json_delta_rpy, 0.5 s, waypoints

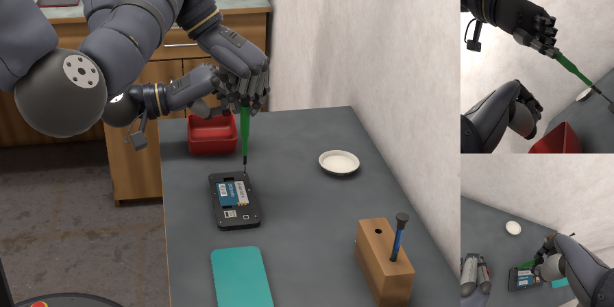R 471 -38 1022, 0 -5 -100, 96 -28 1, 1, tips 16 37 124, 16 61 125, 7 45 63, -10 43 56, -22 42 51. L 465 77 961, 83 26 -49, -51 2 -86, 0, tips 21 -44 81, 17 -48 124, 6 -44 74, -10 -40 66, -23 -38 60. Base. Camera 509 -868 1489, -6 83 -56, 100 7 -1

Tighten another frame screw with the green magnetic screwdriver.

{"right": {"position": {"x": 0.7, "y": -1.3, "z": 2.8}, "rotation": {"roll": -0.2, "pitch": 0.0, "yaw": 35.0}, "grip": 0.00, "thumb": {"thumb_x": 2.8, "thumb_y": 18.9, "thumb_z": -7.1}, "index": {"index_x": 2.7, "index_y": -17.6, "index_z": -6.6}, "middle": {"middle_x": 0.0, "middle_y": 0.1, "middle_z": 0.1}, "ring": {"ring_x": -0.2, "ring_y": -0.7, "ring_z": -0.4}, "little": {"little_x": 0.6, "little_y": -0.7, "little_z": 0.6}}, "left": {"position": {"x": -0.1, "y": 0.0, "z": 0.1}, "thumb": {"thumb_x": -0.1, "thumb_y": 0.1, "thumb_z": -0.1}, "index": {"index_x": -0.4, "index_y": 0.2, "index_z": 0.6}, "middle": {"middle_x": -0.1, "middle_y": -0.2, "middle_z": 0.7}, "ring": {"ring_x": 0.3, "ring_y": 0.1, "ring_z": -0.3}, "little": {"little_x": 0.0, "little_y": 0.0, "little_z": -0.1}}, "base": {"forward": 0.2, "left": -0.1, "turn_left": 0.0}}
